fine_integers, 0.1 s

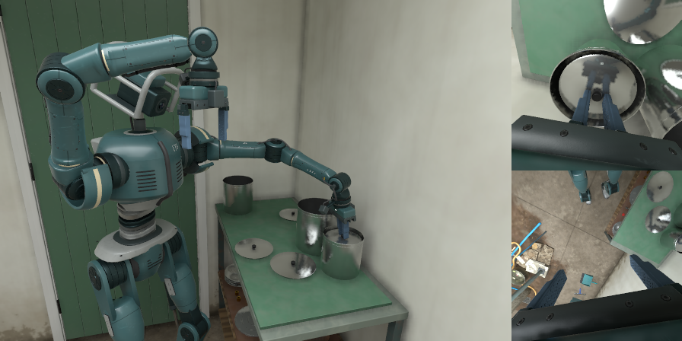R 407 -89 1385, 0 0 -100, 0 100 0, 110. L 588 447 965, 12 13 -98, -78 63 -1, 21. Base. Camera 918 -617 1536, -54 78 -30, 82 57 2
40681,-8903,138491,0,-31408,6,11000,58821,44742,96457,-12811,26823,968,2149,0,0,0

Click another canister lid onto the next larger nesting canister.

40674,-8913,138502,0,-31410,5,11000,58818,44741,98556,-12803,26796,963,2149,0,2,1
